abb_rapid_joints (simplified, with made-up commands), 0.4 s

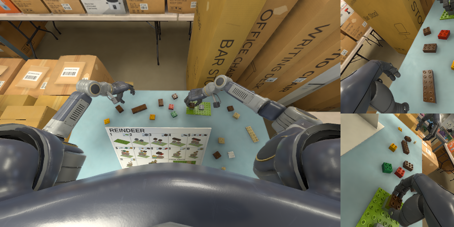R joints 50 55 -102 71 98 -54 -75, 456 -138 826, -1 2 -100, 7 100 2, 25, tips 16 26 124, 24 67 125, 7 67 125, -10 43 56, -22 42 51. L joints 79 48 -96 94 61 -53 -22, 472 251 891, 0 -1 -100, -82 58 -1, 60, tips 15 -9 124, 24 -84 126, 6 -84 125, -10 -40 66, -22 -39 59. Torso joints 671. Base. Head 0 66. Camera 92 1 1509, 41 0 -91, 0 -100 0
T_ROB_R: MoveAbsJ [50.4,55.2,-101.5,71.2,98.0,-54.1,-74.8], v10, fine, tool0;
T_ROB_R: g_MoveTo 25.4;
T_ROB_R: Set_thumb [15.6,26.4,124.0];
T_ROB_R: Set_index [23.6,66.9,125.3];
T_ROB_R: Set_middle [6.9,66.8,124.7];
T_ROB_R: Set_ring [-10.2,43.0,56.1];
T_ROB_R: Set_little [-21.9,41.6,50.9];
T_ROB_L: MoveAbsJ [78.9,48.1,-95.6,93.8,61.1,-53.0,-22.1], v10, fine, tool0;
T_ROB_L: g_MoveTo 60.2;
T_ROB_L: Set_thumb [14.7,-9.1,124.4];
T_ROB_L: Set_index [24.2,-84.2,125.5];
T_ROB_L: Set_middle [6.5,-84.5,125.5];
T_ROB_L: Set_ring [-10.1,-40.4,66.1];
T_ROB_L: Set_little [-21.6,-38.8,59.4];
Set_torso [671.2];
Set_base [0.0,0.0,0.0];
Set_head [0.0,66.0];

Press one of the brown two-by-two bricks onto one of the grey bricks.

T_ROB_R: MoveAbsJ [50.1,54.2,-101.6,69.8,97.8,-53.8,-75.9], v20, fine, tool0;
T_ROB_R: g_MoveTo 10.6;
T_ROB_R: Set_thumb [19.3,57.5,112.0];
T_ROB_R: Set_index [22.0,50.4,120.3];
T_ROB_R: Set_middle [5.9,51.1,118.1];
T_ROB_R: Set_ring [-10.6,42.4,55.9];
T_ROB_R: Set_little [-21.4,41.2,51.2];
T_ROB_L: MoveAbsJ [78.6,48.2,-95.4,93.6,61.2,-53.1,-22.0], v10, fine, tool0;
T_ROB_L: Set_thumb [14.7,-9.4,124.4];
T_ROB_L: Set_index [24.2,-83.7,125.5];
T_ROB_L: Set_middle [6.4,-84.3,125.4];
T_ROB_L: Set_ring [-10.1,-40.5,65.5];
T_ROB_L: Set_little [-21.4,-38.8,59.5];
